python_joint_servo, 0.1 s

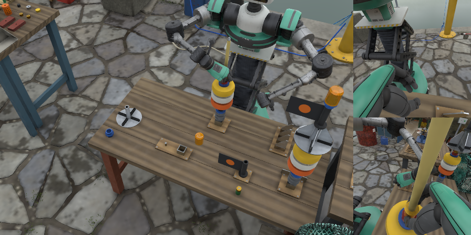R joints 97 31 -73 84 124 -82 -20, 463 -3 379, -45 5 -89, 12 99 0, 19, tips 14 29 124, 23 62 125, 7 64 125, -10 40 59, -21 39 54. L joints 97 49 -106 95 116 -104 -96, 370 256 186, -22 41 -89, 87 49 1, 18, tips 15 -30 124, 23 -63 125, 6 -64 125, -10 -40 66, -21 -39 60. Torso joints 190. Base. Camera 1692 352 1523, -58 -30 -76, -44 90 -2
right.servo_j([1.687, 0.549, -1.280, 1.467, 2.156, -1.429, -0.357])
right.gripper.move(0.019)
right.move_thumb(0.014, 0.029, 0.124)
right.move_index(0.023, 0.062, 0.125)
right.move_middle(0.007, 0.064, 0.125)
right.move_ring(-0.010, 0.040, 0.059)
right.move_little(-0.021, 0.039, 0.054)
left.servo_j([1.699, 0.851, -1.858, 1.650, 2.028, -1.818, -1.676])
left.gripper.move(0.018)
left.move_thumb(0.015, -0.030, 0.124)
left.move_index(0.023, -0.063, 0.125)
left.move_middle(0.006, -0.064, 0.125)
left.move_ring(-0.010, -0.040, 0.066)
left.move_little(-0.021, -0.039, 0.060)
torso.move(0.190)
base.move(0.000, 0.000, 0.000)

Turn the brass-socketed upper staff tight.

right.servo_j([1.709, 0.770, -1.333, 1.784, 1.979, -1.096, 0.124])
right.gripper.move(0.004)
right.move_thumb(0.017, 0.046, 0.119)
right.move_index(0.022, 0.054, 0.122)
right.move_middle(0.006, 0.056, 0.122)
right.move_ring(-0.010, 0.041, 0.057)
right.move_little(-0.021, 0.040, 0.052)
left.servo_j([1.695, 0.849, -1.860, 1.647, 2.026, -1.816, -1.679])
torso.move(0.192)
